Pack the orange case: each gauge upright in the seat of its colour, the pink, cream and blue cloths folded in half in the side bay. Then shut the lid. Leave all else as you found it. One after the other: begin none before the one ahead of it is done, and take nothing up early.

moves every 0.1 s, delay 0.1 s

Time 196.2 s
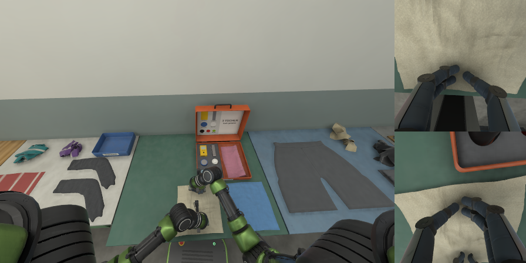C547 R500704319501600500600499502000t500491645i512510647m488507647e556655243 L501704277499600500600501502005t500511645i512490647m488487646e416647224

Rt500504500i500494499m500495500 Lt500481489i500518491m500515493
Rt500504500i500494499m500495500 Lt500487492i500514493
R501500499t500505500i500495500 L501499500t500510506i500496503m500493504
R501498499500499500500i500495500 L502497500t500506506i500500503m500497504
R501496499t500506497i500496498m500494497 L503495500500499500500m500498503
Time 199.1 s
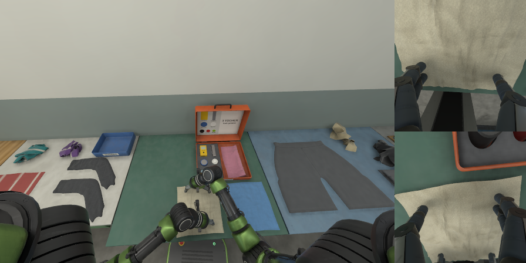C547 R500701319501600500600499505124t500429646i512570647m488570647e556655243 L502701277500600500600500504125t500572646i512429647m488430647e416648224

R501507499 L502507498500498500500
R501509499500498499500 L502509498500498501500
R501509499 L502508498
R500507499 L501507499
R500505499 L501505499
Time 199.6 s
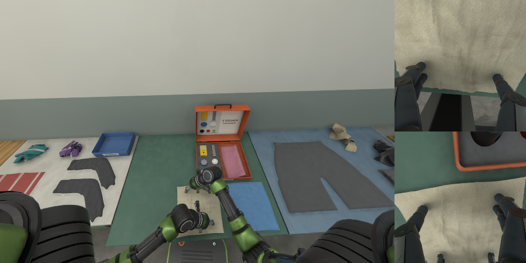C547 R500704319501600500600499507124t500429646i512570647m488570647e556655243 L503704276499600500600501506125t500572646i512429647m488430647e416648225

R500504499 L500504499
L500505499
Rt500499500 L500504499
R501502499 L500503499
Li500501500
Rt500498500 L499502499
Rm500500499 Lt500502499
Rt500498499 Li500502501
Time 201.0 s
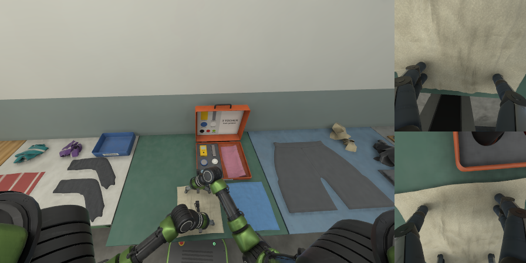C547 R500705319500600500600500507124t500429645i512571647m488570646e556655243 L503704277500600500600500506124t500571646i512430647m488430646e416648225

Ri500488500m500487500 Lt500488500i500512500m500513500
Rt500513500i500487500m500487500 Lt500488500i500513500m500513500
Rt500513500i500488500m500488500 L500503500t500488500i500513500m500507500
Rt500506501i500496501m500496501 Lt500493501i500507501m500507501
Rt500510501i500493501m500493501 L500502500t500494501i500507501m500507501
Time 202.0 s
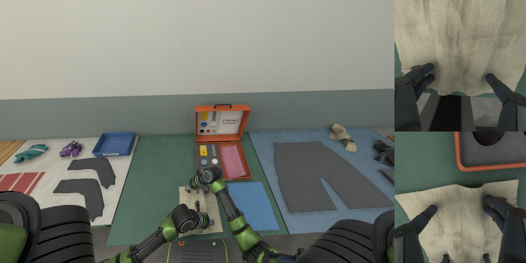C547 R500704319501600500600499507087t500448645i512552647m488552647e556655243 L503704277499600500600501507095t500557645i512444646m488444646e416648226

R501503499t500507500i500494500 L500502499t500492501i500507501m500507501
Ri500495500 Lt500490501i500510501m500510501
hold
R501502499t500504501i500496500 Lt500491500m500509500
Rt500503501i500497500m500497500 Lt500492500i500508500m500509500
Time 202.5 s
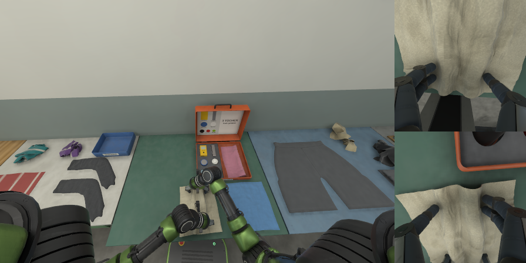C547 R500704319501600500600499507079t500451645i512548646m488548646e556655243 L503704277499600500600501507086t500551646i512448647m488448647e416648226

Ri500498500 Li500508500
R502503499 Lt500495500
Rt500502500m500499500 Lt500497500
Lm500504500
Lt500498500i500504500
Lt500499500m500503500
Li500503500
R501502499 Lm500502500
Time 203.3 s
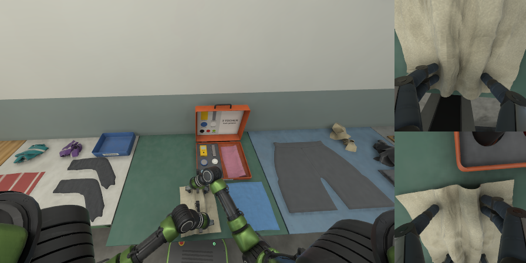C547 R500704319501600500600499507078t500451645i512546646m488546646e556655243 L503704277499600500600501507078t500548645i512452646m488453646e416648226

Lt500499500
R501503499
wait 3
Rt500504500i500498500m500498500 Lt500498500i500504500m500503500
R500502499t500507500i500496500m500495500 L499502500t500494500i500507500m500506500
R499502499t500511500i500493500m500493500 L498502499t500491500i500509500m500508500
R497502499m500492500 L496502499t500491500i500509500m500509500
R496502499t500511500i500493500m500493500 L494502499t500491500i500509500m500508500
R495503498t500510500i500493500m500493500 L493503499t500491500i500509500m500508500
R495503498t500510500i500493500m500493500 L493502499t500491499i500509500m500508500
R495503499t500507500 L493502499t500494500
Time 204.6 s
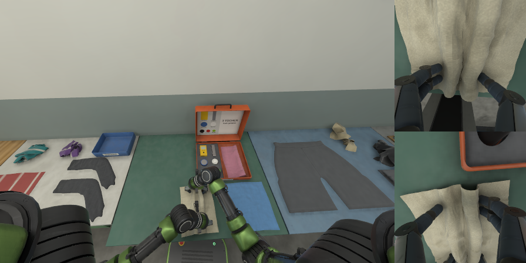C547 R498704319501600500600499507061t500460645i512538646m488539646e556655244 L501704276500600500600500507061t500539645i512461646m488461646e415647224

R495503499 L492502499
R494502499 L493502499t500498500i500504500m500503500
R494502498t500502500 L492503499
R493503498m500497500 L492503499t500498500
R493502499i500498500m500497500 L491502499
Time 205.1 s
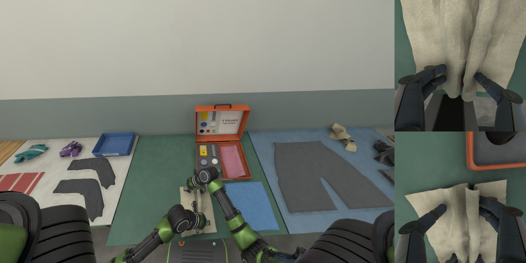C547 R496704319501600500600499507051t500467645i512535646m488536646e555655245 L499704276500600500600500507051t500536645i512468646m488468646e414646221

R493502499 L492502499
R494502499 L492503499
hold
Lt500498500i500498501
Lm500498501
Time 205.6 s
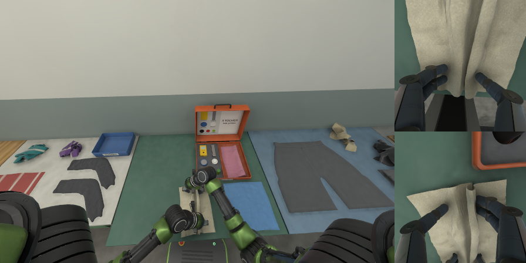C547 R494704319502600500600498507049t500469644i512535646m488536646e554655246 L497704276500600500600500507051t500537645i512469646m488469646e413645220

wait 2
Rt500496501 Lt500498500i500497501m500497501
R499502499t500489502i500506501m500504501 Lt500505501i500490501m500490501
R500502499t500477502i500517501m500516501 L498503499t500516501i500478501m500478501
R501502499t500472501i500524500m500523500 Lt500523500i500472500m500472500
R503503499t500472499i500523499m500523499 Lt500523499i500473499m500473499
Rt500474497m500515498 Lt500518498i500476498m500476498
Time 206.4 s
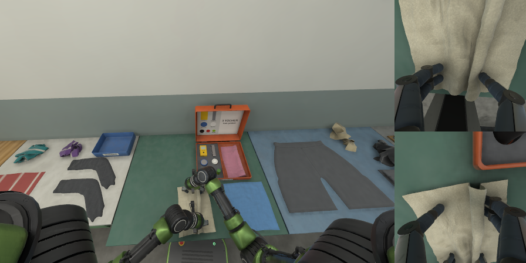C547 R494704319501600500600499507082t500454647i512552648m488552648e554655245 L497704277500600500600500507083t500554646i512453647m488454647e413646220

R502503499t500479497i500505499m500505499 Li500481498m500480498
R502502500t500485497 L499502499i500487498m500485498
R503501500i500499500m500499500 Li500501500m500499500
R504501500t500506502i500497501m500497501 Lt500501500i500504501m500504501
R505501500t500514503i500495501m500494501 L502502499t500494501i500508502m500508502
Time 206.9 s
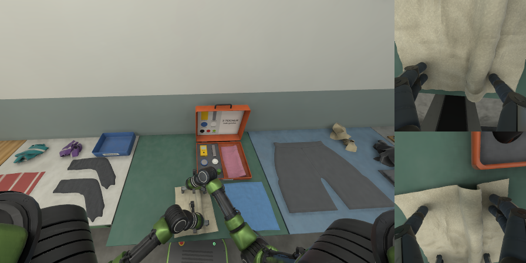C547 R495705318502600500600498507115t500429643i512561646m488561646e555655245 L497705276500600500600500507115t500564645i512432645m488431645e414645220

R505502500t500517503i500493501m500493501 Lt500490502i500509503m500510503
Lt500489501i500509502m500509502
R504503500t500510502m500495501 Lm500509502
R504503500t500507501m500496500 L501503499t500492501i500508501
R505502500t500505501i500498500m500497500 Lt500493501i500508501m500508501
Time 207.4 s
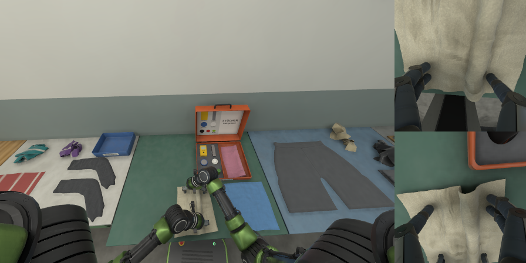C547 R496704319501600500600499507098t500441646i512556647m488556647e555655245 L497704276500600500600500507102t500557646i512438647m488438647e414645220

Rt500503500i500499500m500499500 Lt500496501i500505501m500506501
R505503500 L500502500t500497500m500505500
Lt500499500i500503500m500503500
R504502500 Li500502500
Rm500501500
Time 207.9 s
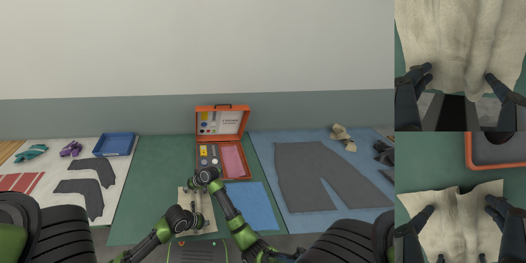C547 R497704319501600500600499507095t500441645i512553647m488553647e555655245 L497704276500600500600500507099t500557646i512440647m488440647e414646220

L501502499t500499500
Rt500502500
Lm500501500
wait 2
R503502499500500502500 L500501500500500502500t500501500
R503501499500500503500 L501501500500500503500
R503501499500500505500 L501501500500500504500
R503501499499500505500t500502500i500502499m500501499 L501501499499500505500m500501500
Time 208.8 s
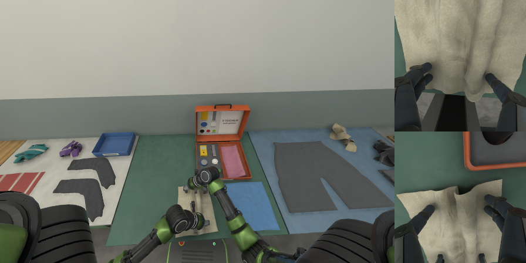C547 R498704319500600500600500507092t500443645i512552647m488553647e556655244 L497704276498600500600502507098t500557645i512441647m488441647e414646221

R504502500499500505500 L502501500499500506500t500505500i500499500m500499500
R505502500499500505500i500501500 L503502500499500506500t500506500
R506502500t500502500i500500501m500499500 Lt500507500
R507503500500500503500 L503503500t500508500
R507503500t500502500 L504503500t500510499
